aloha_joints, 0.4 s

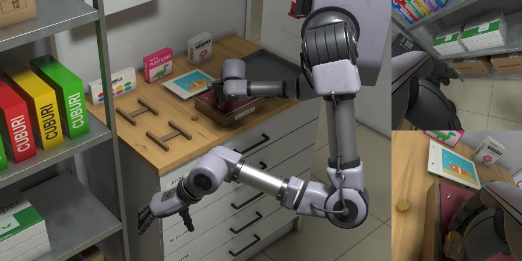R joints -12 2 95 -34 -71 75, 356 -372 73, -1 0 -100, 40 -92 -1, 15, tips 16 31 124, 22 61 125, 5 61 125, -11 40 61, -27 38 55. L joints -20 23 123 14 -65 14, 381 348 179, 0 0 -100, -100 0 0, 96, tips 15 12 123, 26 -105 124, 5 -106 125, -16 -106 122, -40 -102 103. Torso joints 781. Base. Camera 112 1356 1239, 15 -79 -59, -98 -19 0
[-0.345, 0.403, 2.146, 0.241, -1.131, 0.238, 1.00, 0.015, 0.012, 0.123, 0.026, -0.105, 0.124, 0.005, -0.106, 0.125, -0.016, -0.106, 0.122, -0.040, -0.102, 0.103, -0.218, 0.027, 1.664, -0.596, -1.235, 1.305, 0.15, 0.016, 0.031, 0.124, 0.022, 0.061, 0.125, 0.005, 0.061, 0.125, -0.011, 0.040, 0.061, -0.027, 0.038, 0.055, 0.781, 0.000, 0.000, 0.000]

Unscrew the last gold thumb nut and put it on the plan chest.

[-0.344, 0.401, 2.146, 0.239, -1.130, 0.237, 1.00, 0.015, 0.012, 0.123, 0.026, -0.105, 0.124, 0.005, -0.106, 0.125, -0.016, -0.106, 0.122, -0.040, -0.102, 0.103, -0.389, 0.268, 1.832, -0.003, -0.829, 0.429, 0.00, 0.015, 0.041, 0.121, 0.021, 0.055, 0.123, 0.005, 0.055, 0.122, -0.011, 0.041, 0.057, -0.027, 0.039, 0.053, 0.781, 0.000, 0.000, 0.000]
